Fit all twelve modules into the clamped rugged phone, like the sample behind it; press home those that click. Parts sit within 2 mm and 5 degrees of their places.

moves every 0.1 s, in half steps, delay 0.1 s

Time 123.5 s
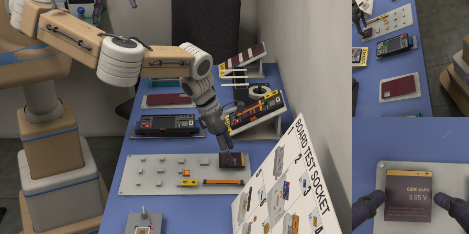C531 R527687518536593498494500400057t500462646i500536646e464600486 L442622636517567428407535510126t500575646i500426647e398599722

hold
R497496505
hold
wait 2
R498502500
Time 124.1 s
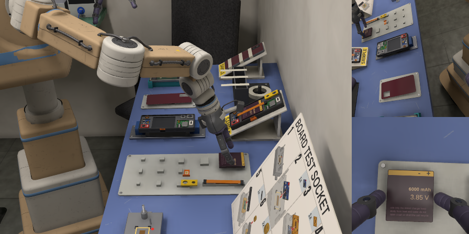C531 R527687519536593498494500400057t500462646i500536646e465600487 L442622636517567427407535510126t500575646i500426647e398599722

R498508498
R498510500500498500500
R498508500
hold
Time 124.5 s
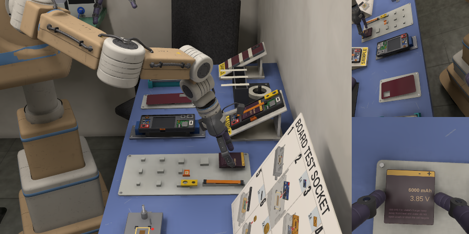C531 R527689519535593499495500400057t500462646i500536646e465601487 L442622636517567428407535510126t500575646i500426647e398599722

hold
R496496501
hold
Rt500505500i500495500
hold
